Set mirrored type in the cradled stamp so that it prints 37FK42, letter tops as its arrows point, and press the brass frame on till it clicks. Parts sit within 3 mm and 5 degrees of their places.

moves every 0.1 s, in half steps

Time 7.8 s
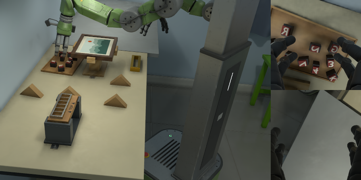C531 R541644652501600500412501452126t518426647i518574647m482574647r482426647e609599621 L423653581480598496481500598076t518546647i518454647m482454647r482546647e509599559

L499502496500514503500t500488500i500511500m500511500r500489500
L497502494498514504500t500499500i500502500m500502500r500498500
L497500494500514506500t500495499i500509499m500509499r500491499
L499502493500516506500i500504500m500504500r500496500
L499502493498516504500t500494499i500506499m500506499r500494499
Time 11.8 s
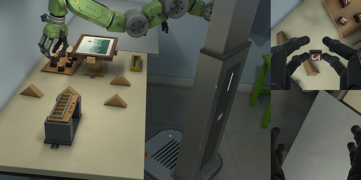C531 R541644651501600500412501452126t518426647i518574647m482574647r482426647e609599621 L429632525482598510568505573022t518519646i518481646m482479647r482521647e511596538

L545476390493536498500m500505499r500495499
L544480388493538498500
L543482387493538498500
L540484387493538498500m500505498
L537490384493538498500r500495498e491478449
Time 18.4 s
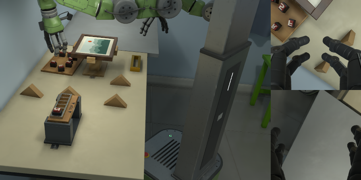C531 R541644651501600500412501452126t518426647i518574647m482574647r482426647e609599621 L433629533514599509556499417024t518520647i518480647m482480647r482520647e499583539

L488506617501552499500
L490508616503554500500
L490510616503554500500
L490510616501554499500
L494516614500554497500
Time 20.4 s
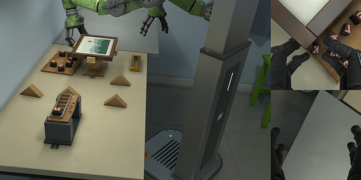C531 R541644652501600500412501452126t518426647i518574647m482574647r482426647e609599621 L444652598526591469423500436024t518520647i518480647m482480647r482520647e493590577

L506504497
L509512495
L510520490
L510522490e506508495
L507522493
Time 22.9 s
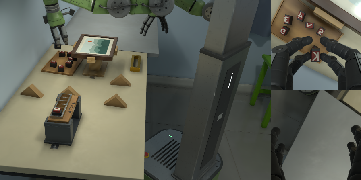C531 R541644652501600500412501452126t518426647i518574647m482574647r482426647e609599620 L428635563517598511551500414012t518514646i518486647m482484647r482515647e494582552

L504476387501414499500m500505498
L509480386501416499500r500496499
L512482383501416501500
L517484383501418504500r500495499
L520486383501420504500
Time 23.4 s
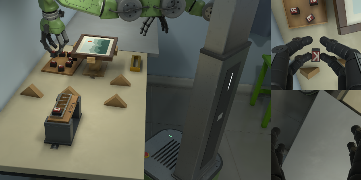C531 R541644651501600500412501452126t518426647i518574647m482574647r482426647e609599621 L431630532502598521597503477012t518514646i518486647m482485647r482515647e502580538

L526490384503422506500
L529492384503422506500m500505498
L530492382501424507500
L531492381500424508500r500494498
L531492381497424508500
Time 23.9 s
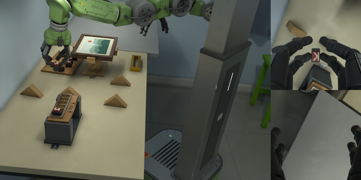C531 R541644651501600500412501452126t518426647i518574647m482574647r482426647e609599621 L437628499481597517587509548012t518514646i518486647m482485647r482515647e513581529

L533492380497424508500
L533494380495424507500m500506498e521512478
L533494380494424508500e514510476
L531492381493426507500e511506476
Re500498500 L531492387494430505500r500493497e504502475
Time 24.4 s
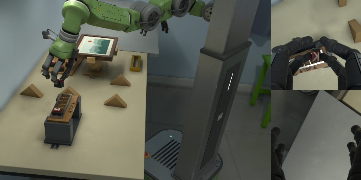C531 R541644651501600500412501452126t518426647i518574647m482574647r482426647e609599621 L445627466469595495534516593013t518514646i518486647m482485647r482515647e518583523

L526496405493440504500
L521500426494454503500
L515508454496472501500
L508516479496486501500
L503510494
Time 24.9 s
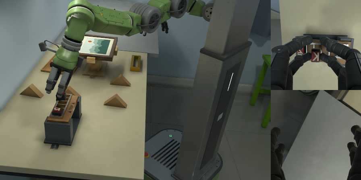C531 R541644651501600500412501452126t518426647i518574647m482574647r482426647e609599621 L449629451471594483504519598013t518514646i518486647m482485647r482515646e518584518

Lm500507498
L500498503499500499500
Lr500493498
L501498501500500500500
L503500500
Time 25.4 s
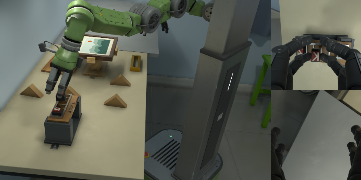C531 R541644651501600500412501452126t518426647i518574647m482574647r482426647e609599621 L449629451471594482504519598013t518514646i518486647m482485647r482515647e518584518

L501512499499498501500
L500522497
L500522500
L501514499m500508498
L501508501
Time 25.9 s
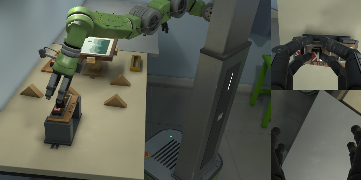C531 R541644651501600500412501452126t518426647i518574647m482574647r482426647e609599621 L449634450471594482503520598013t518514646i518486647m482485647r482515647e518586519

L501504501
L501502504m500508497
L498500504
L498500504
L498500504503500503500r500492497
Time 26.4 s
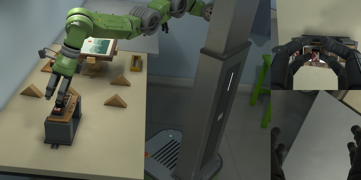C531 R541644651501600500412501452126t518426647i518574647m482574647r482426647e609599621 L448635451471594482503520598013t518514646i518486647m482485647r482515647e518586519

L501500499512500508500
L506502495519502512500
L509504492521502514500
L510504490519500512500
L507504493514500509500m500508496
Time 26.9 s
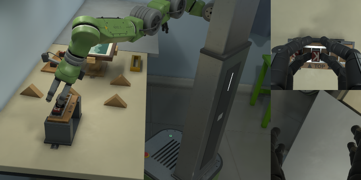C531 R541644651501600500412501452126t518426647i518574647m482574647r482426647e609599621 L449636450461592497502504600013t518514646i518486647m482485647r482515647e519585514

L504502496508500506500
hold
L503500500501500501500
Lm500508497
hold
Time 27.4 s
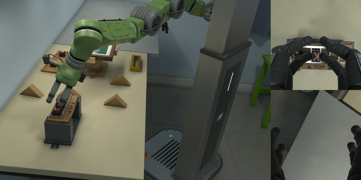C531 R541644651501600500412501452126t518426647i518574647m482574647r482426647e609599621 L449637450459591500502501600013t518514646i518486647m482485646r482515647e519584512

Lt500503500i500497500m500505498r500495498
Lt500506500i500494500m500501498r500498498
Lm500500498r500499498
Lm500500498r500500498
Lm500499499r500501499
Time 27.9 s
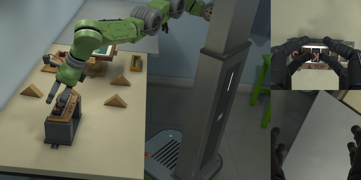C531 R541644651501600500412501452126t518426647i518574647m482574647r482426647e609599621 L449637449459591500502501600024t518520646i518480647m482484645r482516645e519584512

Lm500499500
Lm500498501r500502500
Lm500497502r500503501
L501496501m500497502r500503502
L501488501m500497501
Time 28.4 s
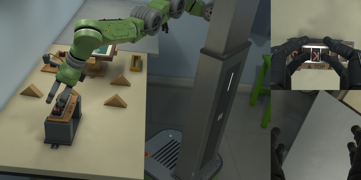C531 R541644651501600500412501452126t518426647i518574647m482574647r482426647e609599621 L449636450459591500502501600024t518520646i518480647m482481646r482519646e519584512

L501480501
L503470500r500501500
L503464503500502500500
L498464515500506500500
L491468538500510497500
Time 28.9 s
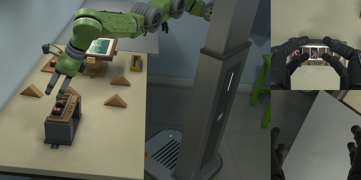C531 R541644651501600500412501452126t518426647i518574647m482574647r482426647e609599621 L449628452460591501505501600024t518520646i518480647m482480646r482520647e519581513

L482478574499520496500
L472484605500530494500
L468488622500536494500
L467488623500538494500
Re500498500 L470492623500540494500e493502537
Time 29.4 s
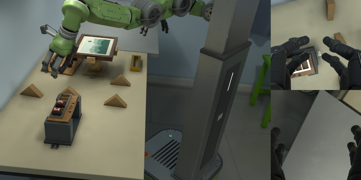C531 R541644652501600500412501452126t518426647i518574647m482574647r482426647e609599621 L441625481466594510534502594024t518520646i518480647m482480646r482520647e519581524

L473492623500544494500e490500534
L475498626500552494500e489498532
L477502628500556494500e486496529
L479508628499562496500e483500529
L481510627497566497500e479500527
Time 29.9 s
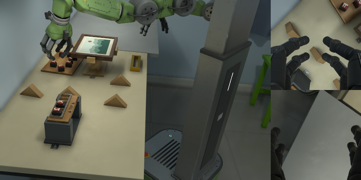C531 R541644651501600500412501452126t518426647i518574647m482574647r482426647e609599621 L435625515480595522575501566024t518520646i518480647m482480646r482520647e516581533

L484514627497570497500e473500527
L487516627497574497500e469500529
L488516625497574497500e466500531
Re500498500 L488516623496572498500e463502534
Re500496500 L488516623496574498500e460502540
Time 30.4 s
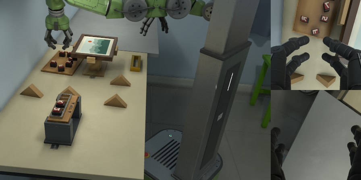C531 R541644651501600500412501452126t518426647i518574647m482574647r482426647e609599621 L431630549499597525600500503024t518520646i518480647m482480646r482520647e508581541

L490516621496574501500
L490514618496572501500
L490514618497572503500
L491516614497570503500
L493518607497568503500
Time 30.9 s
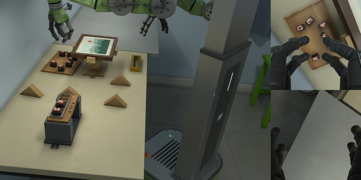C531 R541644652501600500412501452126t518426647i518574647m482574647r482426647e609598620 L428635581513598516579499439024t518520646i518480647m482480646r482520647e496580555

L501522584501560501500
L510530558504552499500
L521540535507546493500
L526544519507542490500
L529546511507538490500
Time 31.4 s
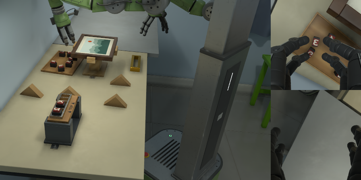C531 R541644651501600500412501452126t518426647i518574647m482574647r482426647e610598620 L432645593525596511544499410024t518520646i518480647m482480646r482520647e490582563

L527546508506534489500
L520536506505526490500
L515522505503518494500
L510508502
L506500500500502500500
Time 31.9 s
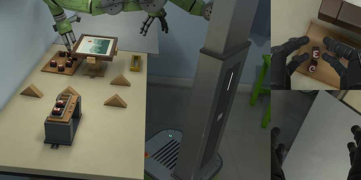C531 R541644652501600500412501452126t518426647i518574647m482574647r482426647e609598620 L436653594533594509527500404024t518520646i518480647m482480646r482520647e488584565

hold
hold
L501504499
L501512499
L501518499
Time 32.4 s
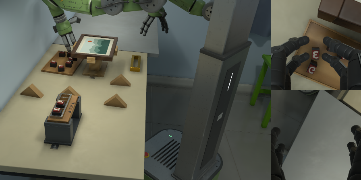C531 R541644652501600500412501452126t518426647i518574647m482574647r482426647e609598620 L436654594533594509527500404024t518520646i518480647m482480646r482520647e488584565

L503522500
L503520500
L503514500t500498500i500503500m500502500r500497500
L501506499t500495500i500505500m500504500r500495500
Li500505500m500504500
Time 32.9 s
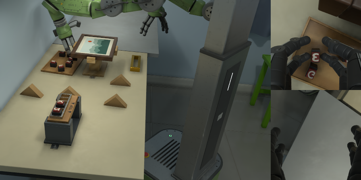C531 R541644652501600500412501452126t518426647i518574647m482574647r482426647e609598620 L436659594533594509527500404018t518517646i518483647m482482646r482517647e487586565

Lt500496500m500504500r500496500
Lt500497499i500506498m500505498r500495498
Lt500494497i500511496m500511496r500489496
Lt500490495i500515493m500516493r500484493
Lt500492497i500512495
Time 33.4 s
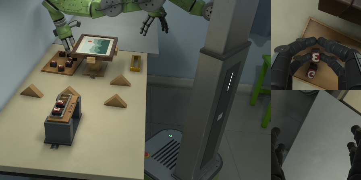C531 R541644652501600500412501452126t518426647i518574647m482574647r482426647e609598620 L436659594533594509527500404000t518508643i518495642m482485646r482514646e487586565

L503496500m500515494r500485494
L503486500t500499500i500501500m500511496r500489496
L501472499t500506503i500490504m500500501r500500501
L496454496499498501500
L490438493497490506500m500501501r500500501e503482494
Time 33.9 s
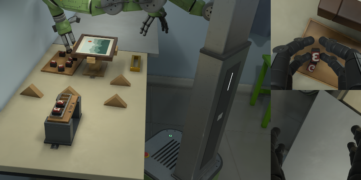C531 R541644652501600500412501452126t518426647i518574647m482574647r482426647e609598620 L435651594532594509528500404009t518513646i518488646m482484647r482516647e488584565

Re499504501 L478428482495474513500t500502501e512484486
L469426466494460517500r500498500e515488478
L473438435494446514500m500503500
L484452409494434508500r500497499
L494466391496430504500
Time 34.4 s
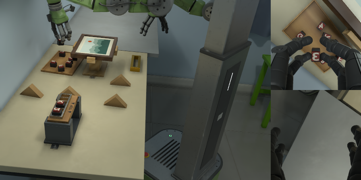C531 R541644652501600500412501452126t518426647i518574647m482574647r482426647e609599620 L428636578515598515569500428012t518514647i518486646m482484648r482516648e493581557

L500472385499432501500m500503499
L503478385500432500500m500504499
L504478384500432500500m500504498r500497498
L507480381500430500500
L512482383499430501500m500504498r500496498
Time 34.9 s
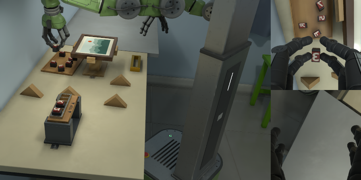C531 R541644651501600500412501452126t518426647i518574647m482574647r482426647e609599621 L428630546502598521599501485012t518514647i518486646m482485647r482516647e502580543

L516484382498430504500
L522486382498428504500e535508467
L527490382498428504500e536512472
L530492382497428506500r500495499e538512476
L536492382494426508500m500504498e540510482
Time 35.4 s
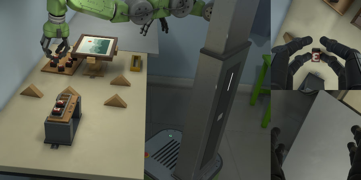C531 R541644651501600500412501452126t518426647i518574647m482574647r482426647e609599621 L434627513484598515586506551012t518514647i518486646m482485647r482516647e512581534

L540494384494426508500e540512485
L541496383491426508500e534512487
Re500500500 L544498383490426507500m500505498r500495498e526512487
L544496386490428504500r500494498
L541498391490432504500
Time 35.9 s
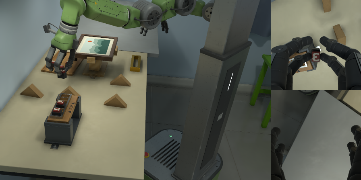C531 R541644651501600500412501452126t518426647i518574647m482574647r482426647e609599621 L445627481475597494533514593013t518514647i518486646m482485646r482515647e520584530

L533498406490442504500
L528502427491454502500
L517510457494472500500
L509516481496488498500m500506499r500494498
L503510494497496500500
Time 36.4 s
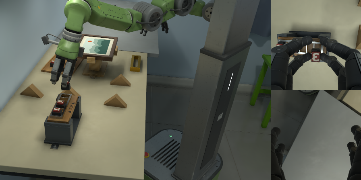C531 R541644651501600500412501452126t518426647i518574647m482574647r482426647e609599621 L450629467478596482504519598013t518514647i518486646m482485647r482515647e521585527

L503504500
hold
Lm500506498r500493498
hold
L501500501
L500510500500498500500
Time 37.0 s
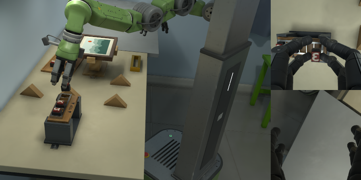C531 R541644651501600500412501452126t518426647i518574647m482574647r482426647e609599621 L450630467478596482504520598013t518514647i518486646m482485647r482515647e521585527

L499520499500496500500
L499520499m500507497
L501516501
L501508501
L501504501
